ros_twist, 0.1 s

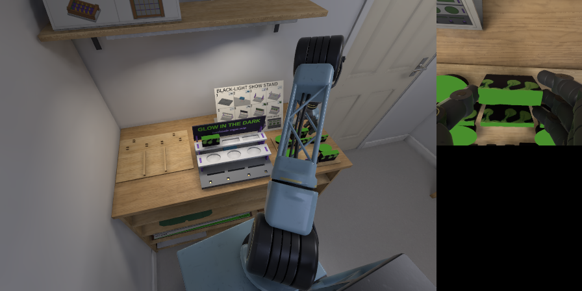R 585 -593 941, 0 -2 -100, -20 -98 2, 88, tips 0 -55 176, 30 49 178, 0 56 178, -30 49 178. Base. Camera 11 173 1780, 59 -25 -77, -38 -92 0

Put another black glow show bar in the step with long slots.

twist: {linear: {x: 0.001, y: 0.000, z: -0.003}, angular: {x: 0.00, y: 0.00, z: 0.00}}
gripper: {position: 0.072}
thumb: {thumb_x: 0.000, thumb_y: 0.062, thumb_z: -0.022}
index: {index_x: 0.000, index_y: -0.034, index_z: -0.005}
middle: {middle_x: 0.000, middle_y: -0.039, middle_z: -0.005}
ring: {ring_x: 0.000, ring_y: -0.038, ring_z: -0.005}
cmd_vel: {linear: {x: 0.000, y: 0.000}, angular: {z: 0.00}}
